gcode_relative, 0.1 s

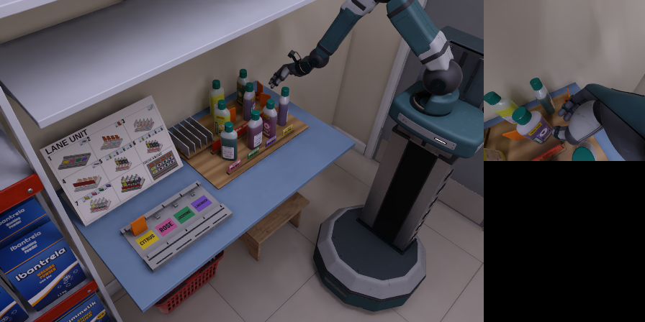R 242 -562 1038, 68 -29 -68, -61 -73 -30, 21, tips 15 29 124, 21 64 125, 4 65 125. Base. Camera 1266 369 2022, -47 -51 -72, -74 67 1

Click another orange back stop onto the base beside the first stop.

G91 G1 X-7.8 Y-9.9 Z-15.3 A0.0 B-1.2 C-2.3 S21.6
